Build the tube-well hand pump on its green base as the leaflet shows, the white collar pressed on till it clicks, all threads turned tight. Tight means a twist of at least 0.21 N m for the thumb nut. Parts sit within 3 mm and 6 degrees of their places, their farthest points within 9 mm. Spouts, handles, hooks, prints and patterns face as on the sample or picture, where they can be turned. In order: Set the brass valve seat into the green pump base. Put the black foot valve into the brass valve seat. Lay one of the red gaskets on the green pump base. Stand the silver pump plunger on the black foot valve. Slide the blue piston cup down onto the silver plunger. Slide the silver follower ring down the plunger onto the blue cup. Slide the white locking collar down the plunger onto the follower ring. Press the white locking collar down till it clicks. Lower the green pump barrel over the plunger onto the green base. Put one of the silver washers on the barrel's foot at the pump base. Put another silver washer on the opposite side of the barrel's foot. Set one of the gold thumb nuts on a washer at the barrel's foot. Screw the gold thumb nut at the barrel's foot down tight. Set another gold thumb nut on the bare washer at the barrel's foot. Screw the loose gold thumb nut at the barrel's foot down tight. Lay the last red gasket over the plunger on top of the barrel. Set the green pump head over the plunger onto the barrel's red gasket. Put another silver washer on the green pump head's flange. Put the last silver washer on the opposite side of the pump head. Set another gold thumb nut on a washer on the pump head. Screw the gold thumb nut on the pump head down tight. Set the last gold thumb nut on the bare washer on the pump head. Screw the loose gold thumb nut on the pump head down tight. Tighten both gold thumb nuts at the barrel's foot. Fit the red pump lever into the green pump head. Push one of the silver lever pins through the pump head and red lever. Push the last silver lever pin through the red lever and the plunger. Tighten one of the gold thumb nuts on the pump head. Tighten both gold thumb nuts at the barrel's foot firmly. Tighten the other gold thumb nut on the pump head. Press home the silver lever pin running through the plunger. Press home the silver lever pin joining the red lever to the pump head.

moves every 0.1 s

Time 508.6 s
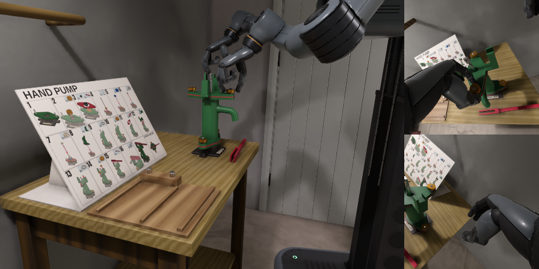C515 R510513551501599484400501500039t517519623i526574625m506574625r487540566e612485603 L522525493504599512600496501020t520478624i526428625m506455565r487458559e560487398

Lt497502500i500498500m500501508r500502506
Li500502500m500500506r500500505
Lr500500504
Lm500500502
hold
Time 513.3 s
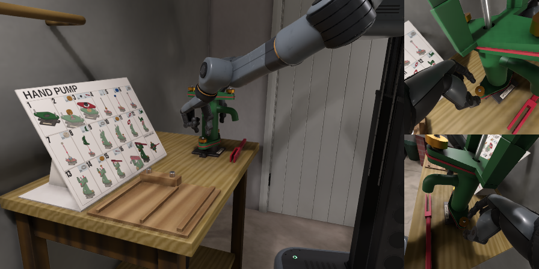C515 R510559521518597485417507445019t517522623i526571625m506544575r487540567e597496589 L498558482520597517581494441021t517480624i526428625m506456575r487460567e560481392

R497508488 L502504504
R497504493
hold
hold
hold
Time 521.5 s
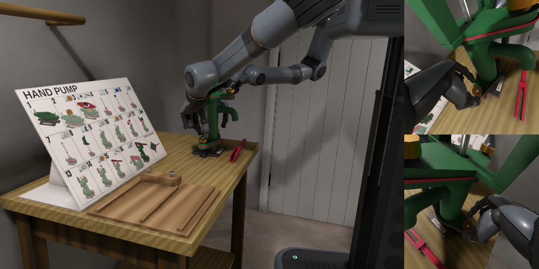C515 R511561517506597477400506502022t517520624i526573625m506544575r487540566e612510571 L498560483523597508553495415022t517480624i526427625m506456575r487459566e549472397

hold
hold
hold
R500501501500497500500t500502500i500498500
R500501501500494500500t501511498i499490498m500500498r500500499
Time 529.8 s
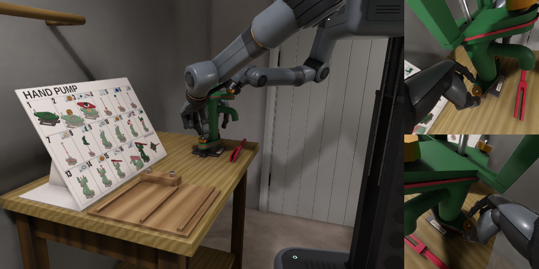C515 R511561517504597477401506510022t517520623i526573625m506544575r487541567e614512567 L498560483523597508552495415022t517480624i526427625m506456575r487459566e549472397

hold
R502496503500501500500 L500496496500498500500t500499500i500501500
R505493506500504500500t500504500i499496500 L501492492500495500500
R507494507501507500500 L502493491499492500500t501488498i499512497m500500499r500500499
R507496506501509499500t500504500i500495500 L504496492499490501500t500498500i500502500m500500501r500500501
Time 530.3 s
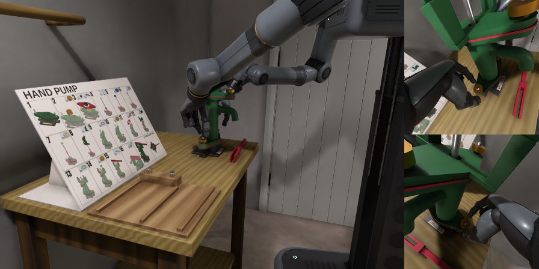C515 R512559519503597477401506514020t517521623i526571625m506544575r487541567e617512567 L499558481523597509557494418021t517479624i526428625m506456575r487459566e551471393

R507498505501510499500t500504500i500495500 L505498493500489501500t500492498i499508498m500500499r500501500
R507499505501510499500t500504500 L505499493500488500500t501481495i498518494m500500497r500500498
R507499505501510499500t501500500i500499500 L504499493499489500500t499502501i500498501m500500499r500500501
R507499506501510500500t501510498i499490497m500500498r500500499 L504499492499489501500m500500501r500500501
R507499506501510500500t500501500i500499500m500499500r500499500 L505500493500489501500
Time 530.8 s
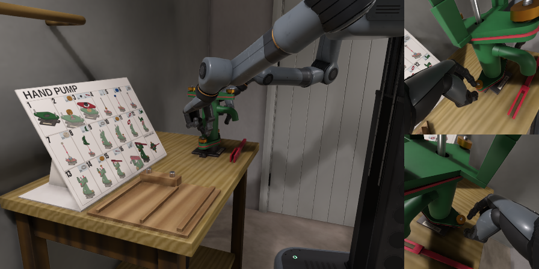C515 R516558522500598479406507534011t517527623i525564624m506544575r487541566e622513562 L501557477520597512574494433008t517471623i525436624m506456574r487460567e558474388

R508499505501510499500t500506499i499494499m500500499r500500499 L505499493500489500500
R507499504501510499500t501513496i499488496m500500497r500500497 L505499493499489500500
R506499505501510499500t499498501i500503501m500500501r500500501 L505499492499488501500
R504499503 L505499492499488501500
R502500501501502500500r500500502 L504499493499490500500
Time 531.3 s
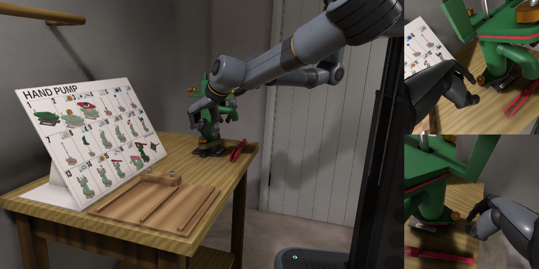C515 R520558524498598480413508548004t517532623i525561624m506543574r487540566e626514558 L503557473516598515586494450016t516476624i525432625m506456575r487460567e567480384

L503500497500494500500
L501500499
hold
hold
B499500500
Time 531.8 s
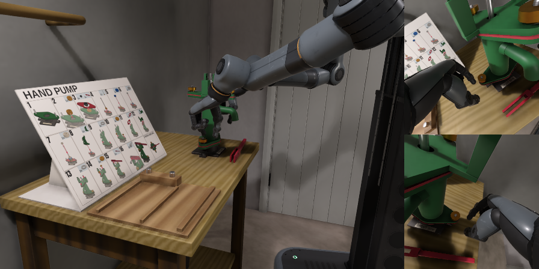C515 R520558524497598481413507549010t516528624i525565625m506543575r487540567e626514558 L504557472515598516589494455016t516476624i525432625m506456575r487460567e569481384

B490500500
B475500500
B462500500
B458500500
B464500500
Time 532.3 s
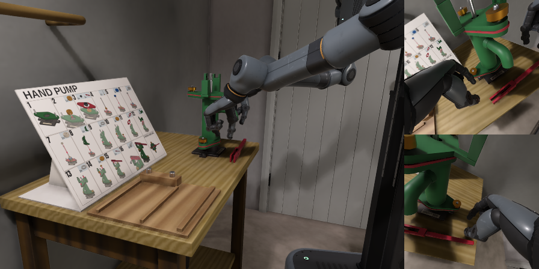C515 R533558522497598481413507549010t516528624i525565625m506543575r487540567e639514556 L518556470515598516589493455016t516476624i525432625m506456575r487460567e583481382

B480500500
hold
hold
hold
hold
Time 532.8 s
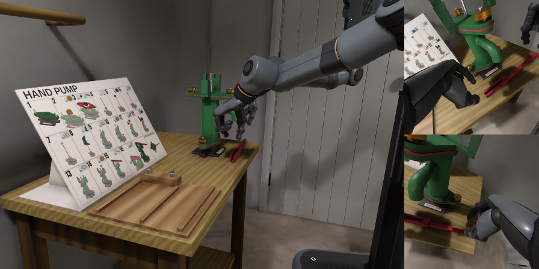C515 R537559522498598481413508549010t516528624i525565625m506543575r487540567e644514556 L522557470516598516589493455016t516476624i525432625m506456575r487460567e588481381

hold
hold
hold
hold
hold
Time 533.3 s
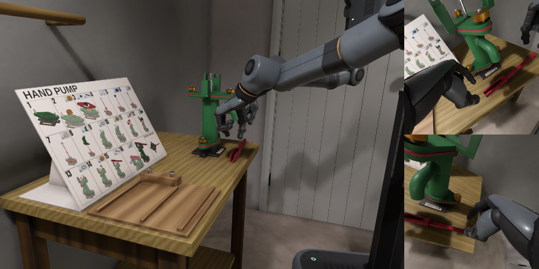C515 R538558522497598481413507549010t516528624i525565625m506543575r487540567e644514556 L523557470515598516589493455016t516476624i525432625m506456575r487460567e588481381

R501501499 L501500501500499500500
R499512495500502500500 L502504503500495500500
R496524491500505500500 L502509507500491500500
R494530488500505500500e491502491 L502513508500489500500
R495528488500505500500e486500501 L503513508500488500500
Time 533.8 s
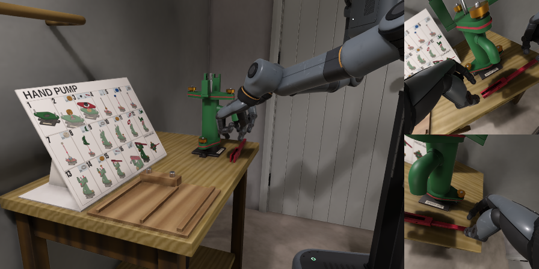C515 R537566518497598481416507553010t516528624i525565625m506543575r487540567e642515552 L523560472514598517593493465016t516476624i525432625m506456575r487460567e590487384

R497517493e489500505 L504512509500488500500
L503512510500488500500
L503512510500488500500
L503512508500488501500
L503511508500488501500
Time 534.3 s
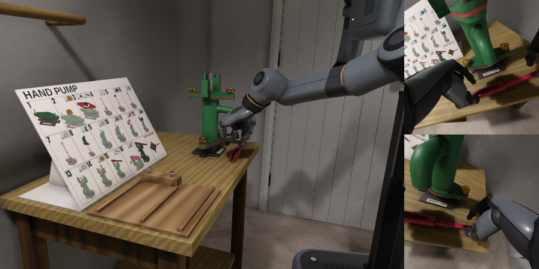C515 R536571517496598481417507556010t516528624i525565625m506543575r487540567e639515554 L525566477509598520599493486016t516476624i525432625m506456575r487460567e596497392

L503511508499489500500
L502507506499493500500
hold
hold
hold
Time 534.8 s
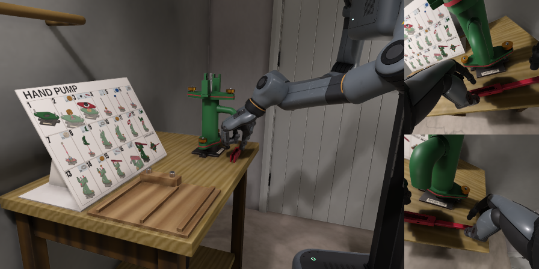C515 R536571517496598481417507555010t516528624i525565625m506543575r487540567e639515554 L525569480507598520600493497016t516476624i525432625m506456575r487460567e598501397

hold
hold
R501507500 L500507500
R501515500 L501514499
R501517500 L502517499501500500500
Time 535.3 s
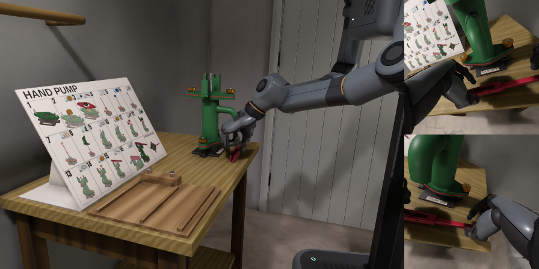C515 R536574517496598481417507555010t516528624i525565625m506543575r487540567e639515553 L526572479507598520600493497016t516476624i525432625m506456575r487460567e599502398

R500514500 L501514500
R500508500 L501509500
R500502500
L500500500
hold
Rt501505500i500497500 Lt501496500i500503500
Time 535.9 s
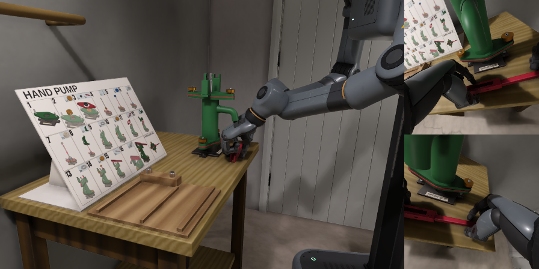C515 R536578517496598481417507555010t516528624i525565625m506543575r487540567e639515553 L526576479507598521600493497016t516476624i525432625m506456575r487460567e600503399

Rt501507500i500495500 Lt501493500i500506500
Ri499494500
Rt500506500i499494500 Lt500495500i499506500
Rt500505500i500494500 Lt500495500i500506500
Rt500503499i500496499 Lt500495500i500506500
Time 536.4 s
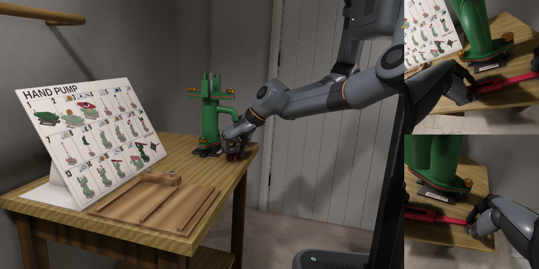C515 R536578517496598481417507555000t517535624i525559626m506543575r487540567e639515553 L526576479507598521600493497006t517469624i525438626m506456575r487460567e600503399

Rt501510496i499490495m500500498r500500498 Lt500497499i500504499
Rt502517493i499484492m500500497r500500497 Lt501490497i499510496m500500498r500500498
Rt502519493i498483492 Lt502483494i499517493m500500497r500500497
Rm500500497r500500497 Lt502481493i499518492
Rt503517494m500500497r500500497 Lt502480493i498519492m500500497r500500497
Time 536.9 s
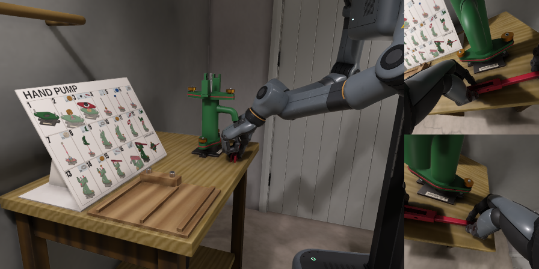C515 R536578517496598481417507556000t516536623i524557624m506543572r487540563e639515553 L526576479507598521600493497003t516468624i525440625m506456572r487460564e600503399

Rm500500497 Lm500500497r500500497
Rm500500497r500500497 Lm500500497
Lm500500497r500500497
Rm500500497r500500497
Lm500500497r500500497
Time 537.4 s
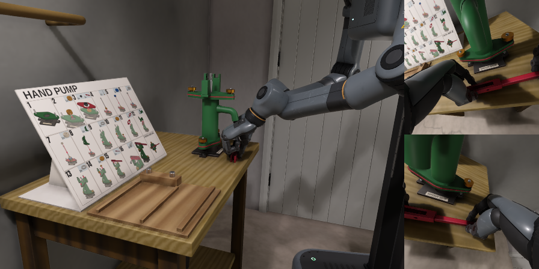C515 R536578517496598481417507556000t516536623i524557624m506544568r487540559e639515553 L526576479507598521600493497003t516468623i525441625m506456568r487460560e600503399

R501496500m500500497r500501498 L500496499
R501493500 L500493499t503481494m500500497r500499498
R501491500 L501491499
R501491501m500501498r500501499 L501491499e496495495
Lm500499499r500499499e496496497
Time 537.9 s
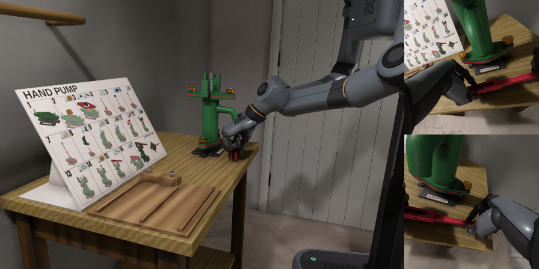C515 R537575517496598481417507556000t516536623i524557624m506544565r487542557e640515553 L526573479507598521600493497003t516468624i525441625m506456564r487459558e599502398

R500498501 L500498500
L500499500
R500499500
R501497500 L500497499
R504486499 L503486498
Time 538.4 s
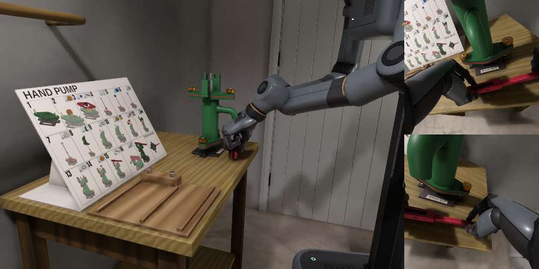C515 R537574517496598481417507556000t516536623i524557624m506545563r487542557e640515553 L526572479507598521600493497003t516468624i525441625m506455564r487458557e599502397

R508474498 L507474498499501500500
R512464497499501500500e510499503 L510464496
R514460496e510499502 L512458496499501500500
R511458497499501500500e507500500 L510456497499501499500
R508457498499501500500e503501498 L506454498
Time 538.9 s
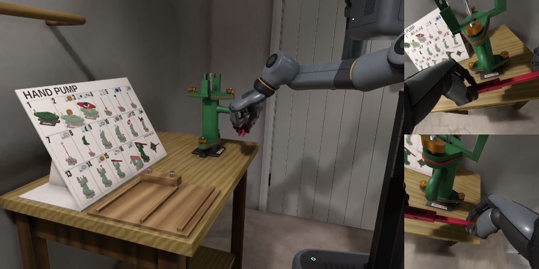C515 R542554515495598480418508557000t516536623i524557624m506545563r487542557e644514553 L531552477508598519600493496003t516468624i525441625m506455564r487458557e600497390

R504455500e498501496 L502454500499501500500
R501455501499501499500t504518494r500501500e491501497 L500454501499501500500
R498456502e483500504 L498454502499502500500
R497455502e477499507 L495453502
R495456503499500500500e476499502 L493454504499501499500
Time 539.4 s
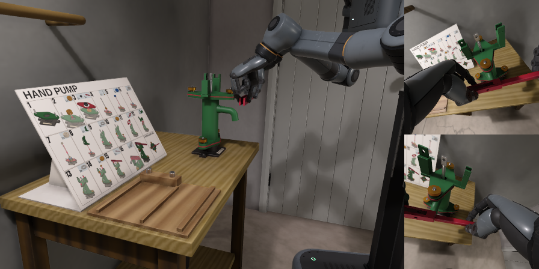C515 R542530515495598478419509558000t517536623i524557624m506545563r486543557e638514554 L530528478508598518600493494003t516468624i525441625m506455564r487458557e594492387

R493456505499501500500e474499498 L491454505
R491456505e466497505 L490455506499501500500
R488458506e463495505 L488457506
R481464510499500500500e464494499 L480463510499501500500
R473472513499501500500e464491502 L471471514
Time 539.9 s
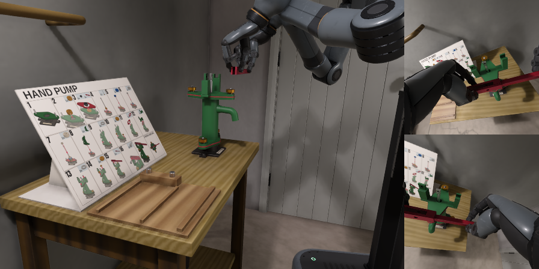C515 R534509519495597477420510559000t517536623i524557624m506545563r486543557e622513554 L522506482508598516599493493003t516468624i525441625m506455564r487458557e581487393

R465483516e467489506 L464482517500501500500
R461492518e472489505 L461492518500501500500
R462497517e478491503 L462498517500501500500t504481494r500499500
R468500515500501501500e482492503 L466500515
R481504509 L479504509500501501500
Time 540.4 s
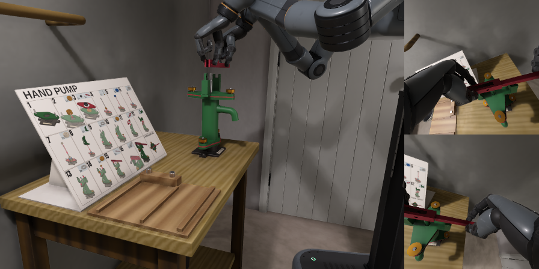C515 R516506527495597477421510560000t517537623i524557624m506545563r486543557e607507557 L503503491509598515599492491003t516468624i525441625m506455564r486457557e568482405

R493507503 L493507503
R500505500 L501505500
L502501499
hold
hold
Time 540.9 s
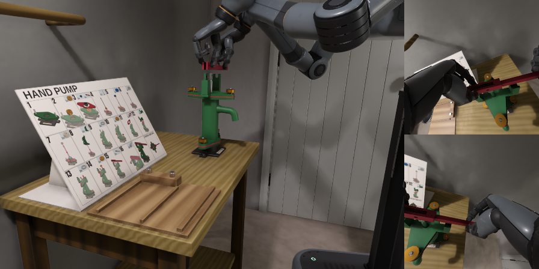C515 R515508528495597477421510560000t516537623i524557624m506545563r486543557e607507557 L502505491508599515599493491003t516468624i525441625m506455564r486457557e567482406

L500500500
hold
hold
hold
hold
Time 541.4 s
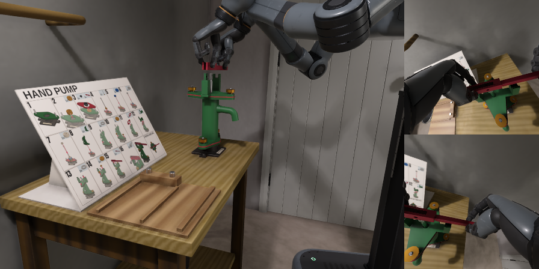C515 R515508528494597477421510560000t516537623i524557624m506545563r486543557e607507557 L502505491508599515599493491003t516468624i525441625m506455564r486457557e567482406

R501499500 L500500500501501500500
R501499500501501500500 L500501500502501500500
R502499500502501500500 L501502499502501500500
R502498499502501500500 L501502499502501500500
R502498499
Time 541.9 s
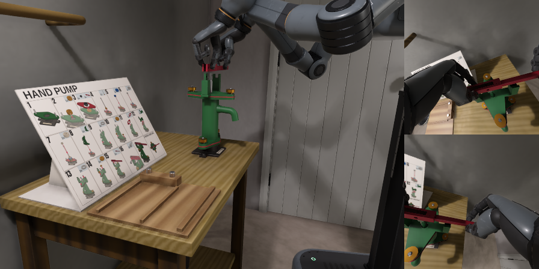C515 R515508528494598479422509562000t517537623i524557624m506545563r486543557e607507557 L502506491509598518599493490003t517468624i525441625m506455564r486457557e568483405

R502499500502501500500 L500501500502501500500
L500502500
R502499500502501500500 L501502500501501500500
L501500500501501500500
hold
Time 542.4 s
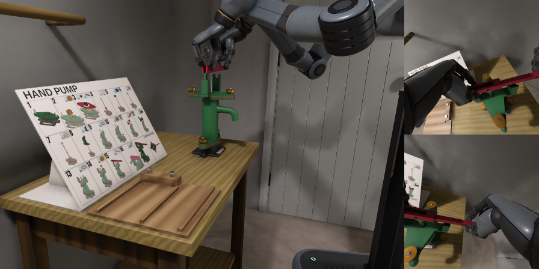C515 R516508528494598482423507563000t517536623i524557624m506545563r486543557e607507557 L502507491509598520599493488003t516468624i525441625m506455564r486457557e569484404

hold
R500499500
hold
Rt505518493
hold
Lt504480493
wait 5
R501500500 L501500500
R500502500499500501500 L501501500
R500504500 L501503500499500501500
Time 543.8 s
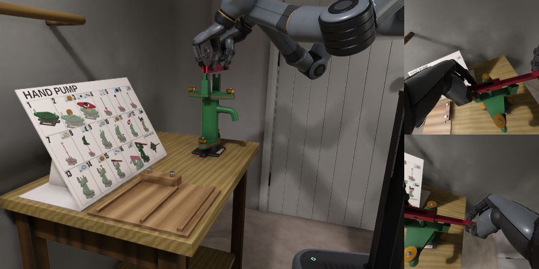C515 R516509528494598482423507563000t517537623i524558624m506545563r486543557e607507557 L502508491509598520599493488003t516468624i525441625m506455564r486457557e570484404

R500505501 L501504500
R501504500 L501504500
R501502500 L500502500
hold
hold
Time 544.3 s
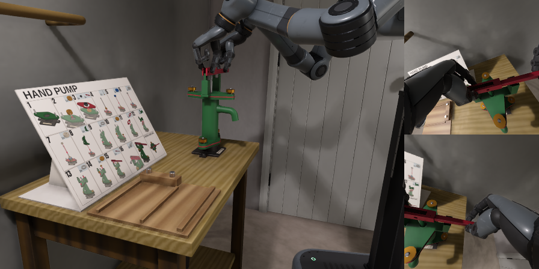C515 R516511528493598481423507563000t517537623i524557624m506545563r486543557e608508557 L502509491508598519599494488003t517468624i525441625m506455564r486457557e570485404

R499498501500499500500 L500499500500499500500
R498498501500498500500
L500499500500499500500
hold
R500499500
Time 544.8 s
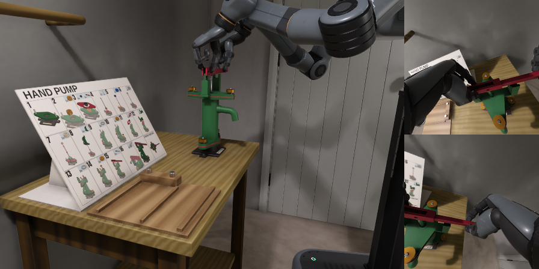C515 R515511528494598481422507562000t517537623i524558624m506545563r486543557e608508557 L502509492508598519599494490003t517468624i525441625m506455564r486457557e570485405

hold
hold
R501501500 L501501500
R501503500 L501503500
R500505500 L501505499
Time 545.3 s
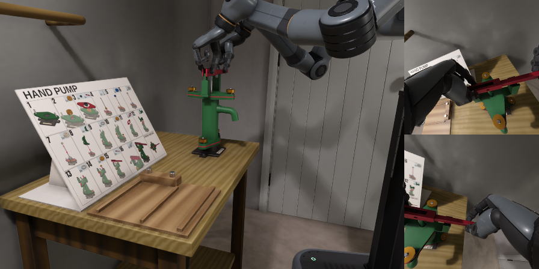C515 R515511528494598481422507562000t517537623i524558624m506545563r486543557e608508558 L502510492508598519599494490003t517468624i525441625m506455564r486457557e570485405

R500505500 L501505499
R500505500 L500505500
R501504500 L500505500
R501503500 L501504500
hold
